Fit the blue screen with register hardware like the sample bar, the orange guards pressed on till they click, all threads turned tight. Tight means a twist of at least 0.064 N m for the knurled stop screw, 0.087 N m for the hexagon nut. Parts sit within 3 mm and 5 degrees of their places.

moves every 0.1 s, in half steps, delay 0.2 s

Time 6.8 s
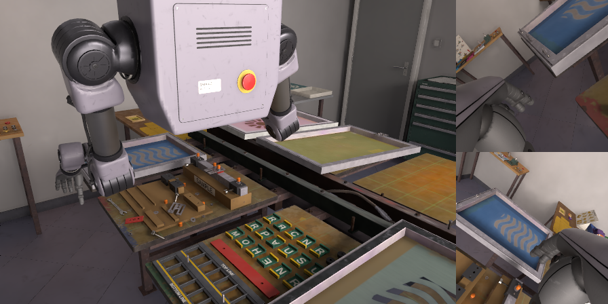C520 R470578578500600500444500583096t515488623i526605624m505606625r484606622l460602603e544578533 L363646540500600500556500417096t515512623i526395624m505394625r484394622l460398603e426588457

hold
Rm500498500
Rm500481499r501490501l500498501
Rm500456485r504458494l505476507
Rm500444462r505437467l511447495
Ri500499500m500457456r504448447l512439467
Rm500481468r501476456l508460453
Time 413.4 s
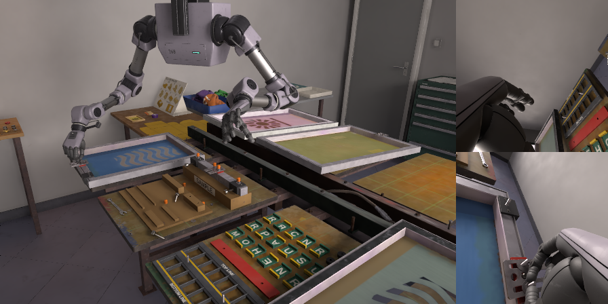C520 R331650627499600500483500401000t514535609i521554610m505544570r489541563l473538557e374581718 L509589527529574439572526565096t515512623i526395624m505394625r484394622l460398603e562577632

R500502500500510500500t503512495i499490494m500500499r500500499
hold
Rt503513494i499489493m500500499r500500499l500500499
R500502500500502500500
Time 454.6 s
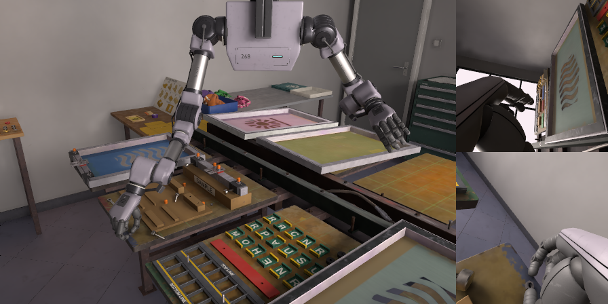C520 R419660495500600500447500415007t516531608i522562609m505543574r489540566l473538559e461587588 L627589509548574452545526585096t515512623i526395624m505394625r484394622l460398603e641577627

R500500500i500495500
Rt500502500i500495500
Rt500502500
Rt500499499i500499499
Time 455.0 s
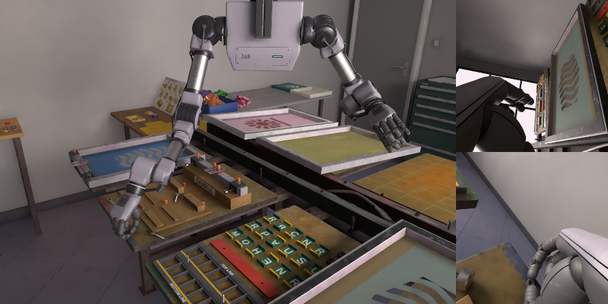C520 R419660495500600500447500415000t515536608i522557609m505543574r489540566l473538559e461587588 L627589509548574452545526585096t515512623i526395624m505394625r484394622l460398603e641577627

Rt501502498i500498498m500500497r500500497l500500498
hold
R500492500t501504499i500497499m500500497r500500497l500500497
R500482500m500500497r500500497
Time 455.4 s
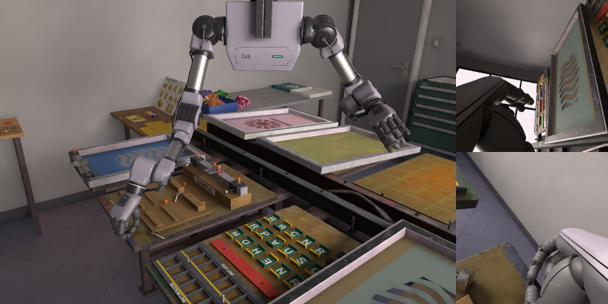C520 R419660495500600500447500415000t515535607i522556609m505544572r489540565l473538559e461587588 L627589509548574452545526585096t515512623i526395624m505394625r484394622l460398603e641577627

R498474500i500497499m500500497r500500497l500500498
R498466500i500496498m500500497l500500498
R500448498m500500497r500500497l500500498
R500434500t500504499m500500497r500501498l500500498
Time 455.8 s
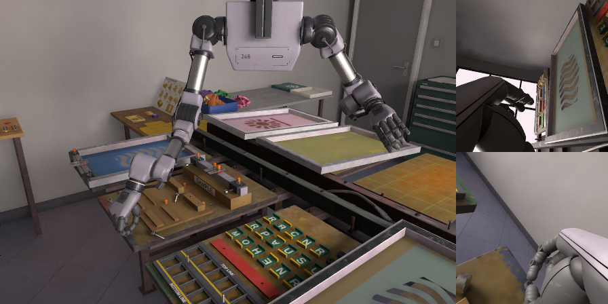C520 R419656495500600500447500415000t516536608i522555609m505544569r489540561l473538556e461587589 L627589509548574452545526585096t515512623i526395624m505394625r484394622l460398603e641577627

R500436500
R500450500
R502472500m500501499r500501499l500501499
R500490500
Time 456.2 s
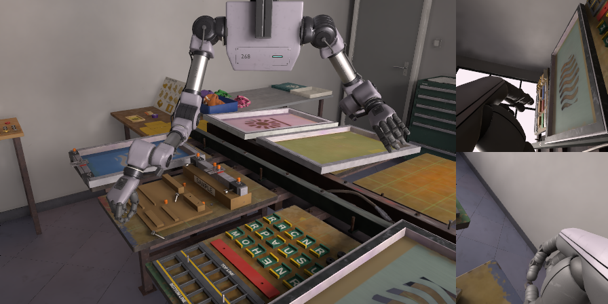C520 R419644495500600500447500415000t515536608i522555609m505544565r488541559l473538554e459588592 L627589509548574452545526585096t515512623i526395624m505394625r484394622l460398603e642577627

hold
hold
Rt501504498l500501499
hold
B500495496
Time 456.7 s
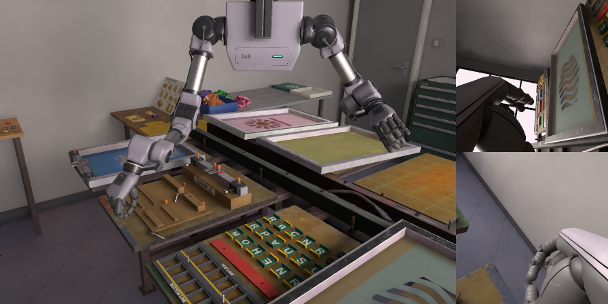C520 R419642495500600500447500415000t515536608i522555609m505545565r488542558l473538553e459588593 L627589509548574452545526585096t515512623i526395624m505394625r484394622l460398603e641577627

B500485490
B499472483
B498460476
B497450470
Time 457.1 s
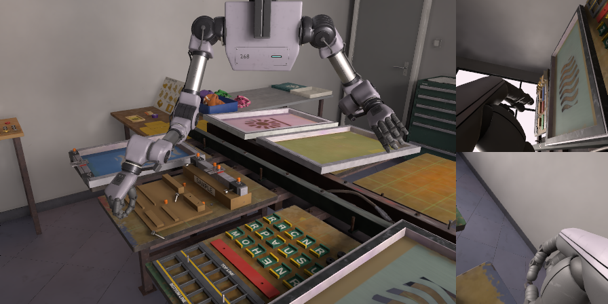C520 R416642497500600500446500416000t515536608i522555609m505545565r488542558l472539552e456588594 L624589508548574452546526585096t515512623i526395624m505394625r484394622l460398603e639577625

B497443465
B496437462
B496432459
B495431458
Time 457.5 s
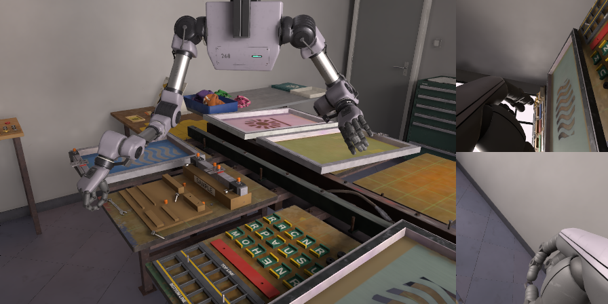C520 R387642510500600500439500420000t515536608i522555609m505545565r488542558l472539552e435588604 L595589505544574448553526581096t515512623i526395624m505394625r484394622l460398603e620577620

B495430457
B495432458
B496436460
B497444465
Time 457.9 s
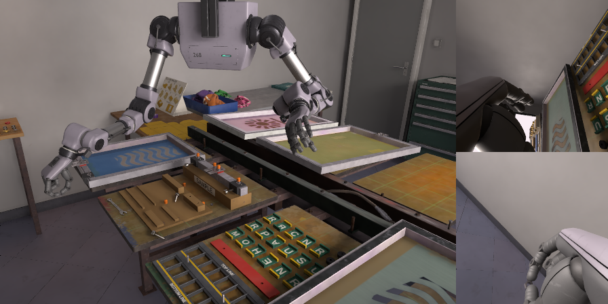C520 R346642534500600500430500428000t515536608i522555609m505545565r488542558l472539552e406588621 L553589504537574443562525574096t515512623i526395624m505394625r484394622l460398603e591577616

B497451470
R500500500 B498462477
B499472483
B500484489
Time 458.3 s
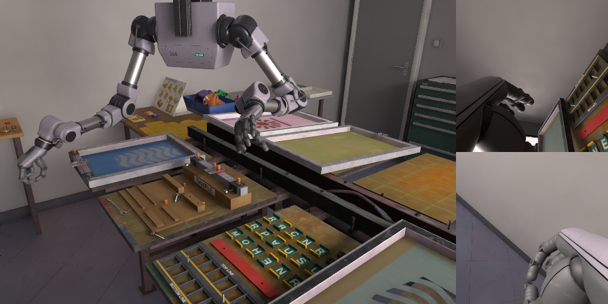C520 R313642559500600500423500436000t515536608i522555609m505545565r488542558l472539552e382588639 L516589508531574440569526567096t515512623i526395624m505394625r484394622l460398603e566578615

hold
hold
hold
hold
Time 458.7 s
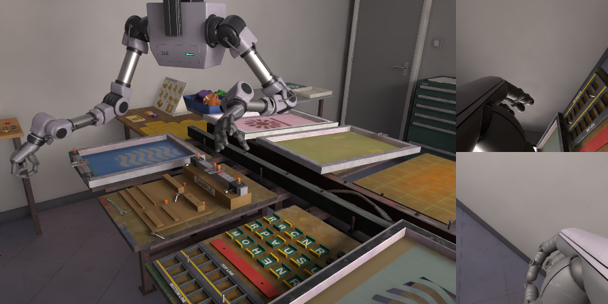C520 R303642568500600500421500439000t515536608i522555609m505545565r488542558l472539552e374588646 L503589509529574439572526565096t515512623i526395624m505394625r484394622l460398603e557577615

hold
hold
R510498519500492498500
R522496540500484496500
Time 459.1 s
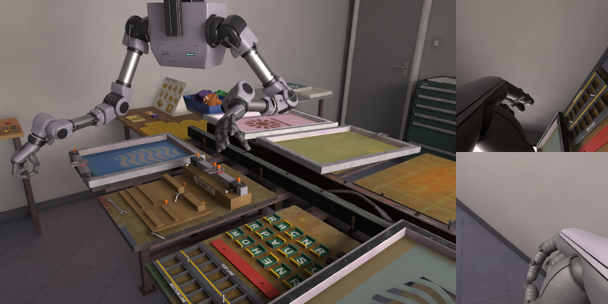C520 R304642568500600500421500438000t515536608i522555609m505545565r488542558l472539552e375588646 L504589509529574439572526565096t515512623i526395624m505394625r484394622l460398603e558577615

R534496567501474492500
R545494580501466488500
R550490593501460488500
R553490597501458486500
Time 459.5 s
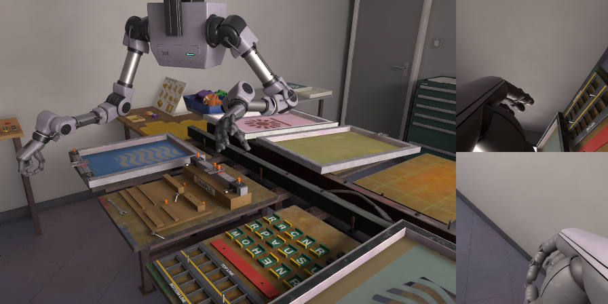C520 R308641575503600501428502431000t515536608i522555609m505545565r488542558l472539552e375590656 L504589509529574439572526565096t515512623i526395624m505394625r484394622l460398603e558577615

R553490597501458486500
R555490599501458486500
R555490601501458486500
R555492599501458486500
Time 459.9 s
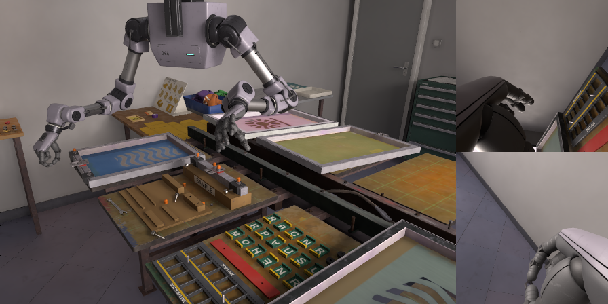C520 R319639594510599503450508414000t515536608i522555609m505545565r488542558l472539552e370588682 L504589509529574439572526565096t515512623i526395624m505394625r484394622l460398603e558577615

R552490589501462486500
R547494581501466486500
R529510553501478490500
R514522527501488494500
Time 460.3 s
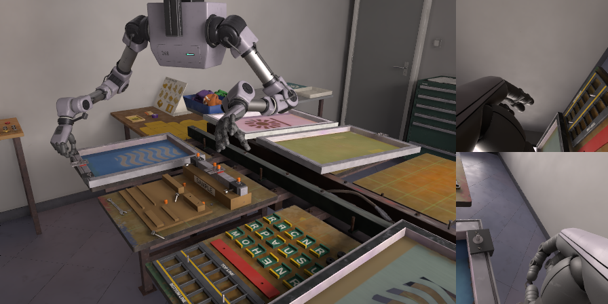C520 R330637614516598508478512403000t515536608i522555609m505545565r488542558l472539552e360572707 L504589509529574439572526565096t515512623i526395624m505394625r484394622l460398603e558577614

R505520507
hold
hold
hold
